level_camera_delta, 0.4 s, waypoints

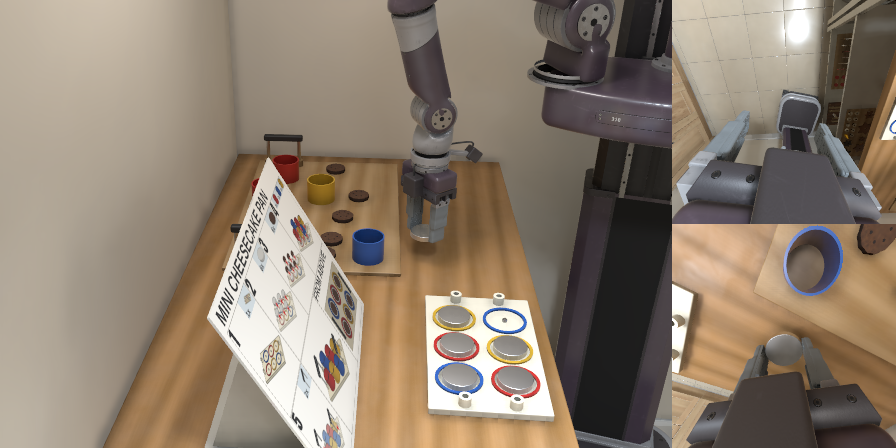R 165 672 1236, 0 100 1, -57 -1 82, 50. L 661 500 827, 0 100 0, -95 0 32, 94. Base. Camera 1594, 0 47 88, 100 0 0

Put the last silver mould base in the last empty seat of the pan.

R574502350499500500494 L501500500500500500500 B500500500
